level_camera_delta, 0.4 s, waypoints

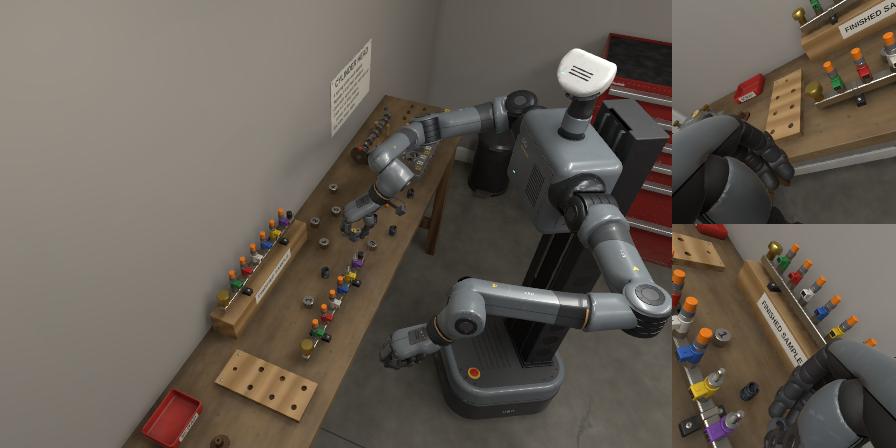R 58 1044 1001, 0 100 1, -99 0 -13, 9, tips 17 33 123, 25 58 125, 6 58 124, -13 42 57. L 154 1033 599, 0 100 0, 100 0 3, 41, tips 17 -18 124, 26 -75 124, 6 -76 125, -13 -40 67. Base. Camera 1194, 0 71 71, 100 0 0

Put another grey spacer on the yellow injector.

R479508420499483500491t502518494i499489496m500492497r500499500 L500500500500500500500t500500500i500501500m500500499r500500500 B500500500
